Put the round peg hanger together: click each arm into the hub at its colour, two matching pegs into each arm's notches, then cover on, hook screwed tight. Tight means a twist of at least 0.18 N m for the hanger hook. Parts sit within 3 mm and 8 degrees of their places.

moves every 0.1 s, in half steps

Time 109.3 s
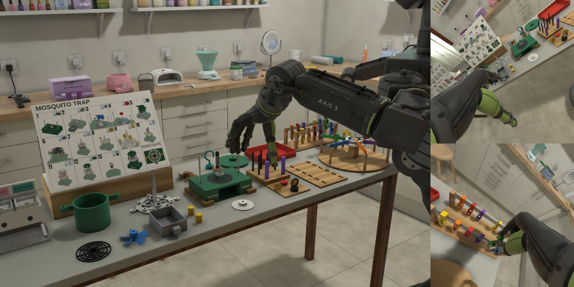C520 R628624705500600500450500587000t515536624i516559625m507544564r490541557l478541552e697553639 L521583465500600501556501417096t515512623i521394624m504394625r487393622l472396602e589555398

R494420476499518499500
R486438445499536499500i502490497m500501499r500501499l500501499
R481458418499556499500
R473476398500570500500e478486506
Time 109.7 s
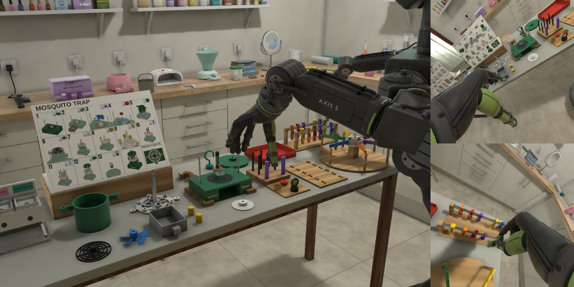C520 R625612692500600499480501598000t515537624i516559625m507545563r490542556l478542551e701552637 L521583465500600501556501417096t515512623i521394624m504394625r487393622l472396602e589555398

R471490389501578499500e449480518
R472502388501580499500e425480524
R474514392501576499500e414480523
R479534414499562499500e415494519
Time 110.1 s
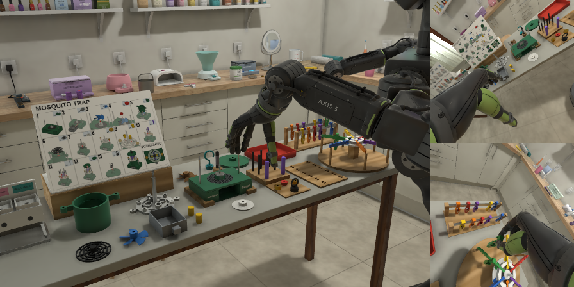C520 R619613669499600501535499594001t515537624i516559625m507545563r490542556l478542551e688547641 L520584465500600501556501417096t515512623i521394624m504394625r487393622l472396602e588555398

R487552437497544497500e428506513
R493568466499524499500 Le504496499
R499574487499510499500
R501560499
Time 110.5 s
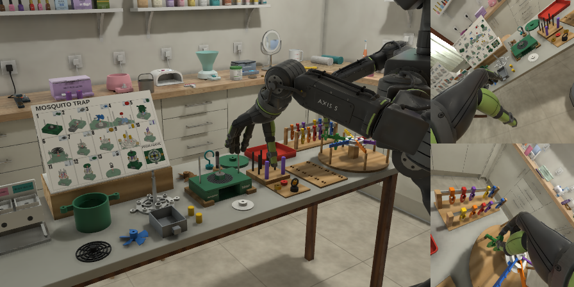C520 R618628662501600500550499587001t515537624i516559625m507545563r490542556l478542551e676550644 L520583465500600501556501417096t515512623i521394624m504394625r487393622l472396602e589555398

R501540499t502510497r499501500
R503518500
hold
hold
hold
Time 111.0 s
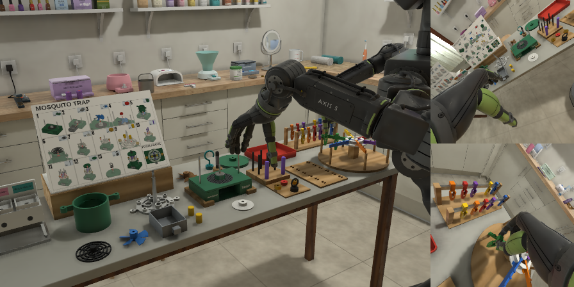C520 R618631662500600500550500587001t516536624i516559625m507545563r490543556l478542551e675552644 L520583465500600501556501417096t515512623i521394624m504394625r487393622l472396602e589555398

hold
R504500504
R507502507503502500500
R509504510503504500500
R509508510501506499500
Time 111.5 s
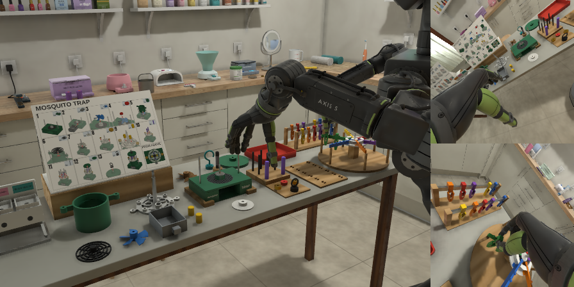C520 R619632664500600501551499586001t516536624i516559625m507545563r490543556l478542551e675552644 L520583465500600501556501417096t515512623i521394624m504394625r487393622l472396602e589555398

R507512507
R503516503
R501516501
R500512500
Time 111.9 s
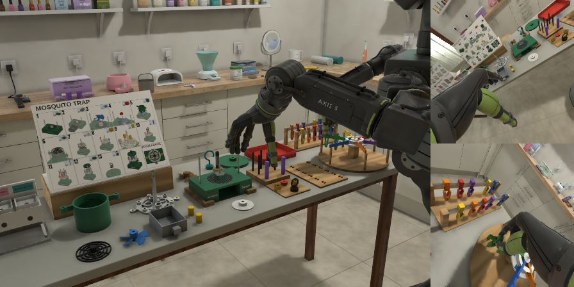C520 R620635665501600501553498585001t516536624i516559625m507545563r490543556l478542551e674554644 L520583465500600501556501417096t515512623i521394624m504394625r487393622l472396602e589555398

R501506499
hold
hold
hold
Rt501505498i500495498
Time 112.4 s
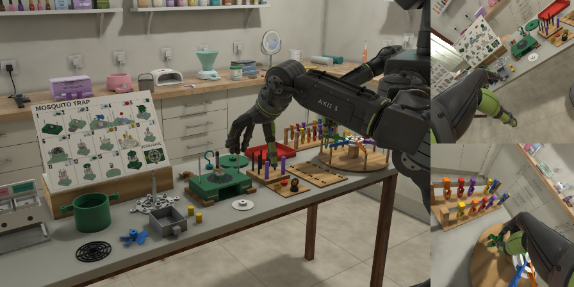C520 R620636665501600502553498585001t516536624i516559625m507545563r490543556l478542551e674554644 L520583465500600501556501417096t515512623i521394624m504394625r487393622l472396602e589555398

Rt499500500i500499500
Rt500498500i500502500
Rt500496500i500504500
Rt500496500i500505500
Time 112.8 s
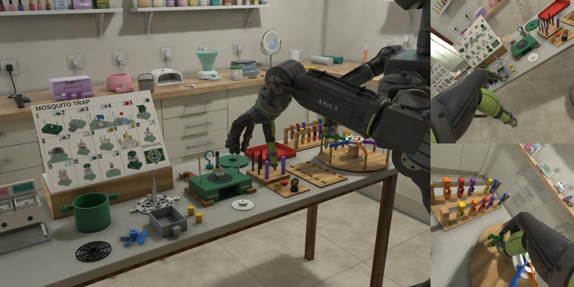C520 R620636665501600501553498585004t516534624i516562625m507545563r490543556l478542551e674554644 L520583465500600501556501417096t515512623i521394624m504394625r487393622l472396602e589555398

Rt500495500i500503500m500500501
Rm500499505r500498504l500499501
Ri499500500m500500506r500499504l501498505
R500490500t500499500m499500506r500498507l500498504
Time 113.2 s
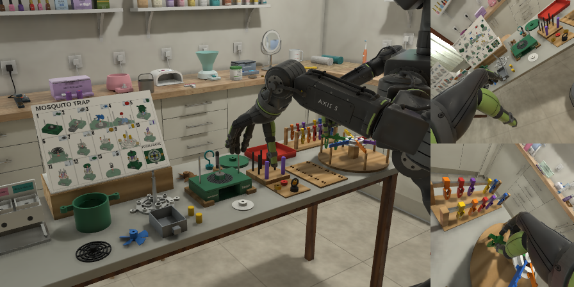C520 R620636665501600501553498585010t515529624i516565625m507544567r490541559l478541553e674554644 L520583465500600501556501417096t515512623i521394624m504394625r487393622l472396602e589555398

R501476501m499500505l501499506
R506472510m500499504r500499505
R517480525499500501500m500499503r500500502l501500504
R520494528497500503500m500500502r500500502l500500502
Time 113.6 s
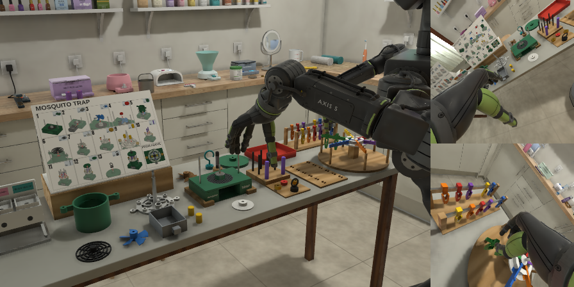C520 R621632667501600501553499585010t515529624i515565625m506543572r490540565l479539559e677553643 L520584465500600501556501417096t515512623i521394624m504394625r487393622l472396602e589555398

R513508518
R507516507
R504524502t500501500m500500501
R504526502
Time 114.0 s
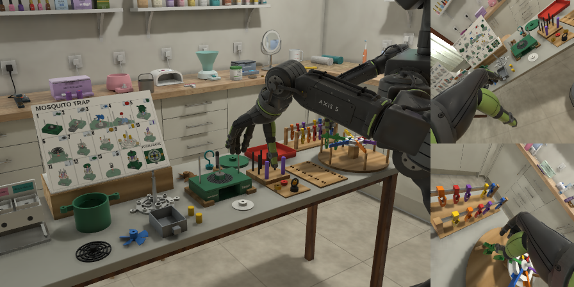C520 R622632669499600500552500585012t515528624i515565625m506543574r490540566l478539560e679553643 L521584464500600501556501417096t515512623i521394624m504394625r487393622l472396602e589555398

hold
hold
hold
R507524502
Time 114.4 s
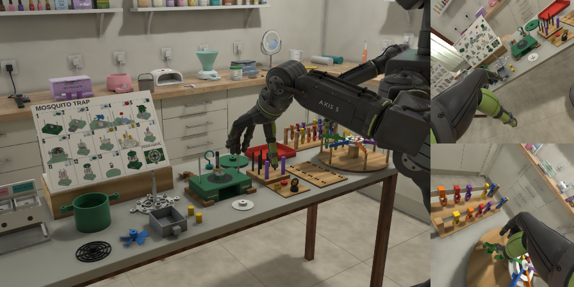C520 R622632669498600500552501585011t514528624i515565625m506543574r490540566l478539560e679553643 L521583464500600501556501417096t515512623i521394624m504394625r487393622l472396602e589555398

R507516502t501501501
R507504502
R505492506502498496500t501501501
R504480513500494497500
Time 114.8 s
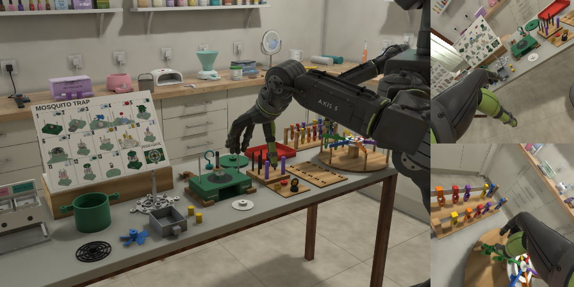C520 R623631670500600500551500586011t516528625i515565625m506543574r490540566l478539560e680553643 L520583465500600501556501417096t515512623i521394624m504394625r487393622l472396602e589555398

R504474531501482499500t500501500
R505478557501468499500
R507486583500454500500t499500499e536492492
R508492605499442501500e536494492
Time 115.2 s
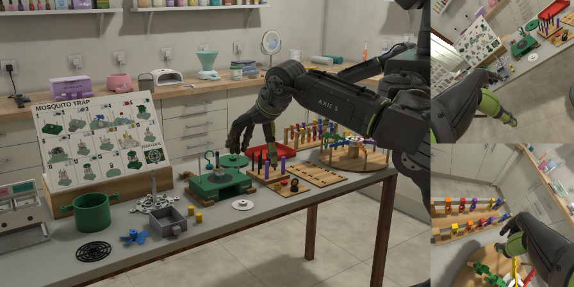C520 R623627684500600499526501596010t515529624i515565625m506543574r490540566l478539560e686552642 L520583465500600501556501417096t515512623i521394624m504394625r487393622l472396602e589555398

R509498618500434500500e529500493
R509500621501432501500e513502496
R509502610501438501500e499506501
R507500593501448501500
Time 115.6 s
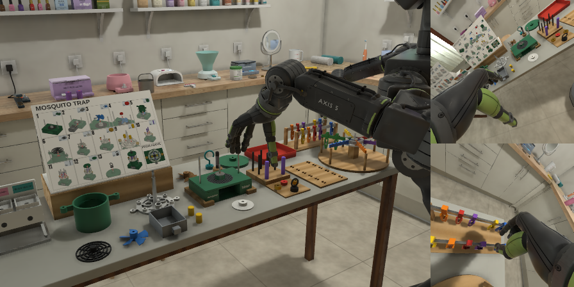C520 R625628709501600499480501598011t515529624i515565625m506543574r490540566l478539560e688552642 L521583465500600501556501417096t515512623i521394624m504394625r487393622l472396602e589554398

R505500581501456501500
R506502573501460501500
R503506564501464501500
R503514551503472503500
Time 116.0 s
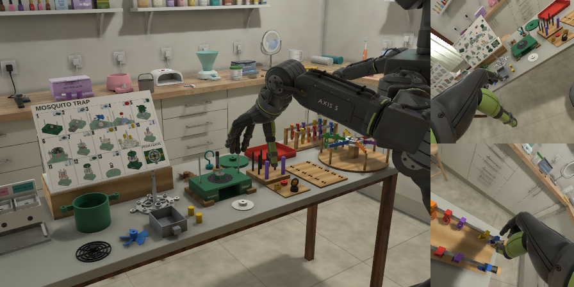C520 R626629724501600499453501589011t515529624i515565625m506543574r490540566l478539560e680556643 L521583465500600501556501417096t515512623i521394624m504394625r487393622l472396602e589554398

R501520528503484503500
R501518510
R500508500
R501500499
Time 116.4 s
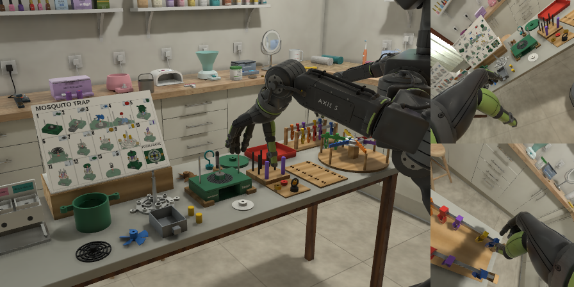C520 R626633726500600500449500586011t515529624i515565625m506543574r490540566l478539560e675561643 L520583465500600501556501417096t515512623i521394624m504394625r487393622l472396602e589554398

hold
hold
hold
R501508499
R501516499
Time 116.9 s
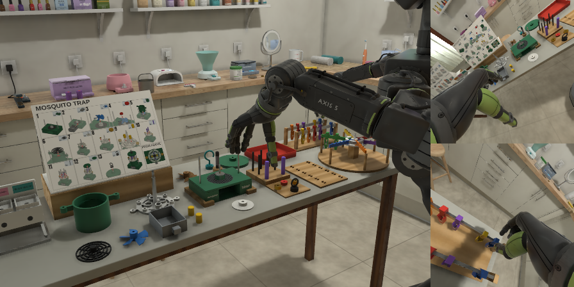C520 R626633726500600500450500586011t515529624i515565625m506543574r490540566l478539560e675561643 L521583465500600501556501417096t515512623i521394624m504394625r487393622l472396602e589554398

R500522497
R500520497501498499500
R501512499
R501502499500500500500
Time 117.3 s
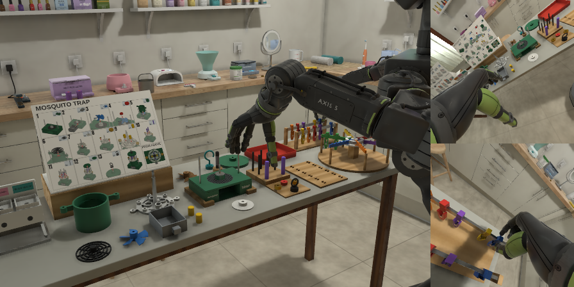C520 R626638726500600501449500586011t515529624i515565625m506543574r490540566l478539560e674564643 L520583465500600501556501417096t515512623i521394624m504394625r487393622l472396602e589554398

hold
Rt500504500i500495500
hold
Rt500504500i500495500
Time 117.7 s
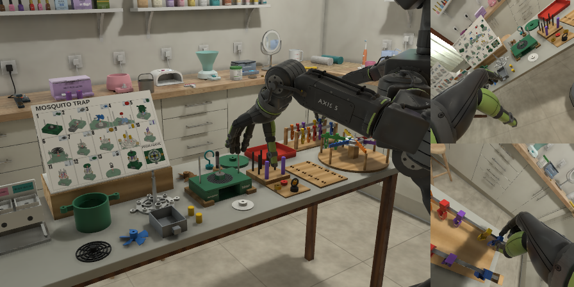C520 R626638726500600500449500586005t515532624i515561625m506543574r490540566l478539560e673564643 L521583465500600501556501417096t515512623i521394624m504394625r487393622l472396602e589554398

Rt500503500i501495500
Rt500503500i501495500
Rt500503501i500499500
Rt500501500i500497499
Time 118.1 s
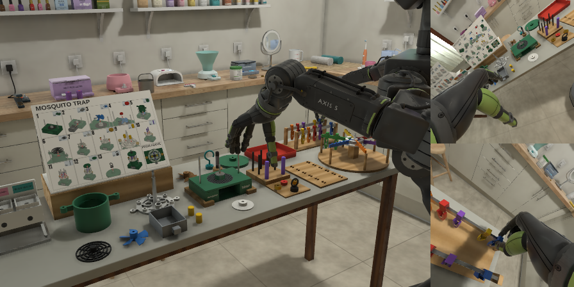C520 R626638726500600500449500586003t515534625i516560626m506543574r490540566l478539560e673564643 L520583465500600501556501417096t515512623i521394624m504394625r487393622l472396602e589554398

Rt500505498i501492497m500500499r500500499l501500499
Rt501509496i502488496m500500497r500500497l501500497
Rt501510496i502487495
Rm500500497r500500497l501500497
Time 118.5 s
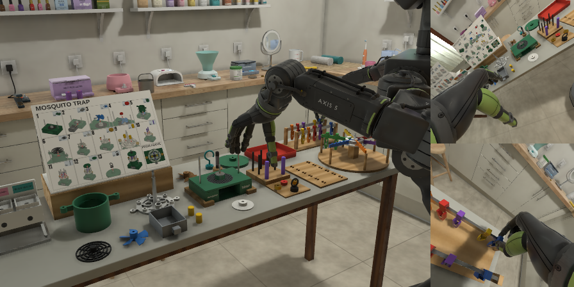C520 R626638726500600500449500586001t515535624i516558625m506543572r490540563l479539557e673564643 L520583465500600501556501417096t515512623i521394624m504394625r487393622l472396602e589554398

Ri502488496m500500497r500500497l501500498
Rm500500497l501500498
Rm500500497r500500497l500500498
hold
R501494499m500500497r500501497l500500498
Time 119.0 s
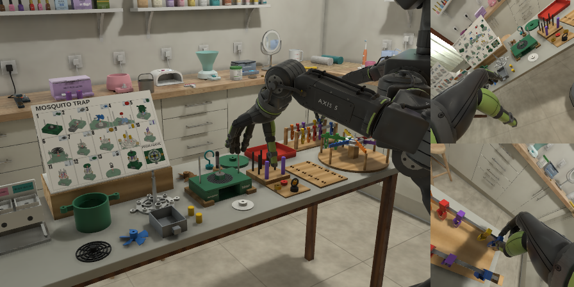C520 R626638726500600500449500586001t515535623i516558626m507544568r490540560l479540554e673564643 L520583465500600501556501417096t515512623i521394624m504394625r487393622l472396602e589554398

R501480499
R500460497m500500497r500501498l500501498
R500430497
R500406494m500501498r500501499e528448502 Le499500499
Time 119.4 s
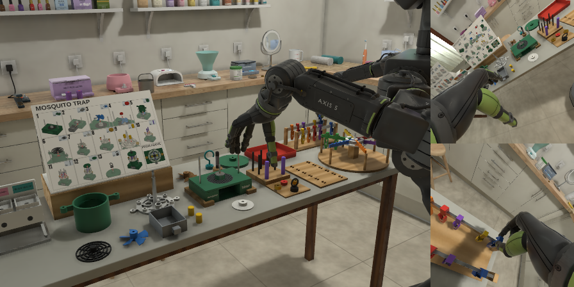C520 R626630726500600500449500586001t515534624i516557625m507544565r490541557l478540552e677560643 L520583465500600501556501417096t515512623i521394624m504394625r487393622l472396602e589554398

R501404475
R500420449t501510497m500501498r500501499l500501499
R503448419
R505468397497502500500
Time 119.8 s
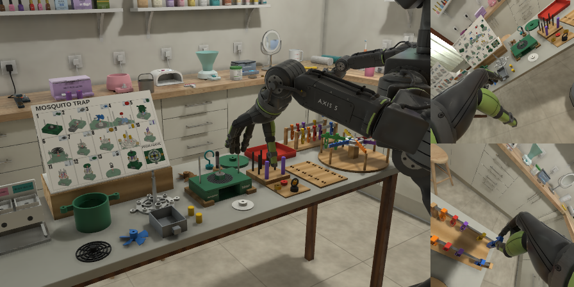C520 R626613716500600501449499586002t515534624i516557625m507545563r490542556l478541551e691550641 L520583465500600501556501417096t515512623i521394624m504394625r487393622l472396602e589554398

R504484381r499502499
R503494371
R505498367500500500500
R503498368
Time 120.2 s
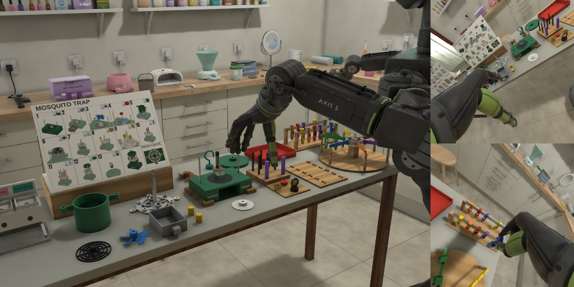C520 R628611689500600501450499587002t515534624i516557625m507545562r489543556l478542551e708553634 L521583465500600501556501417096t515512623i521394624m504394625r487393622l472396602e589554398

R503500366497502500500
R503500366e537518472
R503504368e528518478
R503508368e521512484
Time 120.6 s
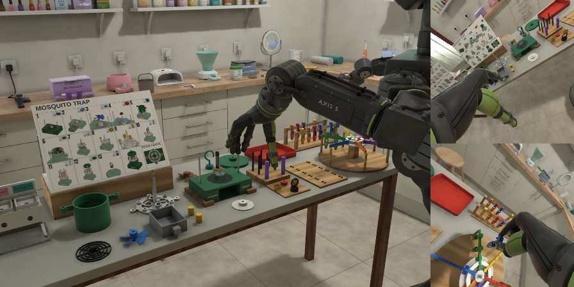C520 R629611661500600501451499587002t515534624i516557625m507545562r489543556l478542551e717557628 L521584465500600501556501417096t515512623i521394624m504394625r487393622l472396602e588555398

R504520381499500499500e506506492
R503538401
R501560435
R500578470
